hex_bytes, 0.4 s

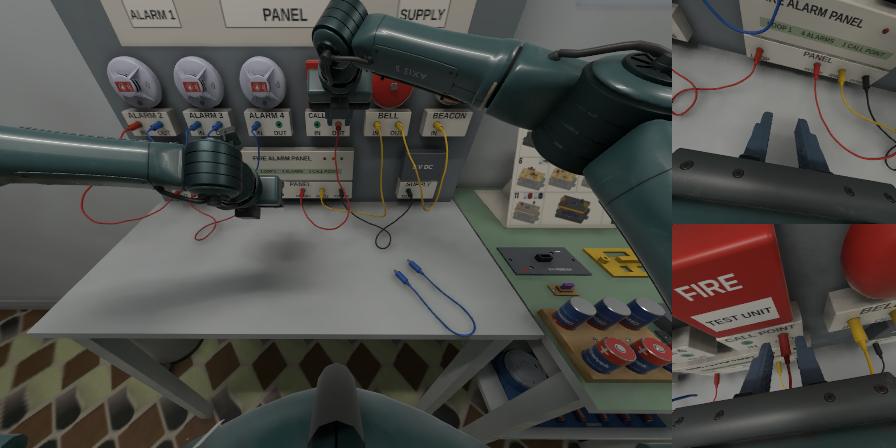R 6 151 541, 0 71 71, 100 1 0, 28. L -149 281 406, 0 71 70, 100 0 0, 28. Base. Head 0 40. Camera 412, 0 64 77, 100 0 0

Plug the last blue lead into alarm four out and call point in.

6F699452F9437FC6BCBFA69C94C746800800800BDD800800800800800
